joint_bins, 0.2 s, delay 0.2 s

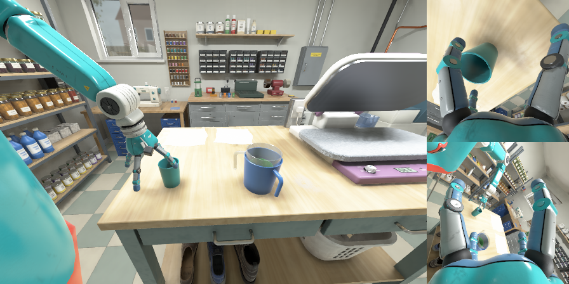R joints 45 26 -14 99 121 -80 37, 394 -53 1359, -35 93 -7, 93 36 10, 126, tips 0 -73 123, 72 0 123, 0 72 123, -72 0 123. L joints 47 98 -92 125 -121 37 -91, 290 451 996, 18 -4 -98, -81 -58 -12, 126, tips 0 93 111, 71 0 123, 0 -71 123, -92 0 111. Torso joints 654. Camera 144 61 1277, 66 59 -46, 67 -74 0

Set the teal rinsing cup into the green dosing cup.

128 128 128 128 128 128 128 255 128 128 128 128 128 128 128 128 128 128 128 128 127 127 128 127 127 128 129 255 128 128 128 128 128 128 128 128 128 128 128 128 128
